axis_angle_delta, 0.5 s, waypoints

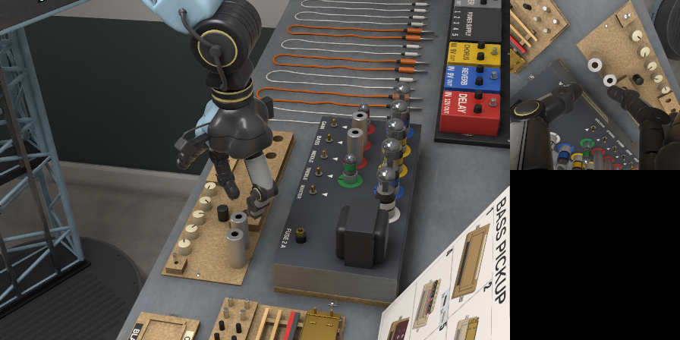R 765 100 120, 0 1 -100, -99 11 0, 35, tips 0 -30 176, 30 125 157, 0 28 178, -30 122 159. Camera 1507 -495 867, -62 52 -59, 68 73 -7

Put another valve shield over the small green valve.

position: -0.1 -2.4 -3.4; rotation: -0.33 0.06 0.94 1.3; gripper: 3.5; thumb: 0.0 0.0 0.0; index: 0.0 0.0 0.0; middle: 0.0 0.0 0.0; ring: 0.0 0.4 -0.4
